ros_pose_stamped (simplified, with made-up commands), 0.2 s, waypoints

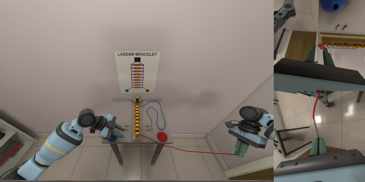R 284 -509 92, -54 18 -83, 84 10 -53, 3. L 379 83 110, -1 -70 -71, 98 -13 12, 25. Base. Head 0 40. Camera 137 0 621, 77 0 -64, 0 -100 0
right_pose: {position: {x: 0.2844, y: -0.5091, z: 0.0915}, orientation: {x: -0.659, y: -0.692, z: 0.126, w: 0.268}}
right_gripper: {position: 0.0034}
left_pose: {position: {x: 0.3788, y: 0.0830, z: 0.1104}, orientation: {x: 0.709, y: 0.594, z: -0.247, w: 0.290}}
left_gripper: {position: 0.0255}
base: {forward: 0.0000, left: 0.0000, turn_left: 0.000}
head: {pan: 0.000, tilt: 0.699}

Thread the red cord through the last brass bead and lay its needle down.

right_pose: {position: {x: 0.2872, y: -0.4814, z: 0.0945}, orientation: {x: -0.726, y: -0.622, z: 0.141, w: 0.258}}
right_gripper: {position: 0.0004}
left_pose: {position: {x: 0.3791, y: 0.0831, z: 0.1102}, orientation: {x: 0.709, y: 0.594, z: -0.247, w: 0.290}}
